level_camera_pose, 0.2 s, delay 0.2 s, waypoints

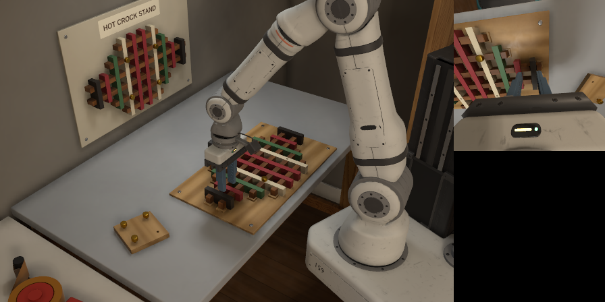R -14 794 1034, 0 100 1, -61 1 -79, 30. Base. Camera 1671, -1 56 83, 100 2 0
R496698509500600501439501421030 B500500500

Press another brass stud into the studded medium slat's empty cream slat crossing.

R466698489499600500441500419029
